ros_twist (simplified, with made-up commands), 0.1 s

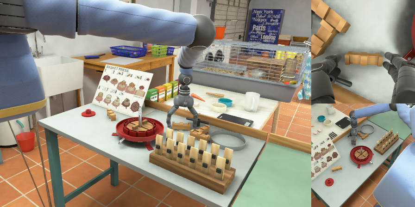R 880 -201 837, -1 0 -100, -66 75 0, 121, tips 0 -73 177, 15 71 179, -15 71 178. Base. Camera -134 -973 1415, 67 65 -34, 71 -71 4

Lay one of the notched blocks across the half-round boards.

twist: {linear: {x: 0.000, y: 0.000, z: 0.000}, angular: {x: 0.00, y: 0.00, z: 0.00}}
gripper: {position: 0.113}
thumb: {thumb_x: 0.000, thumb_y: 0.091, thumb_z: 0.002}
index: {index_x: 0.000, index_y: -0.074, index_z: 0.001}
middle: {middle_x: 0.000, middle_y: -0.077, middle_z: 0.001}
cmd_vel: {linear: {x: 0.000, y: 0.000}, angular: {z: 0.00}}
